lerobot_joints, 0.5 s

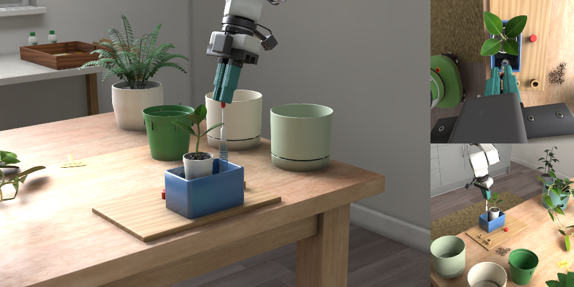R joints -70 82 97 105 -65 -98 -128, 725 184 233, -2 35 -94, 100 4 0, 8. Torso joints 500. Camera -249 1175 532, 68 -68 -27, -71 -71 -1
{"j1.pos": -70.3, "j2.pos": 82.3, "j3.pos": 97.3, "j4.pos": 105.3, "j5.pos": -65.4, "j6.pos": -97.7, "j7.pos": -128.0, "grip.pos": 8, "t1.pos": 499.8}

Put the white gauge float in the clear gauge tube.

{"j1.pos": -70.1, "j2.pos": 80.9, "j3.pos": 98.5, "j4.pos": 104.6, "j5.pos": -63.8, "j6.pos": -96.8, "j7.pos": -128.1, "grip.pos": 0, "t1.pos": 499.7}
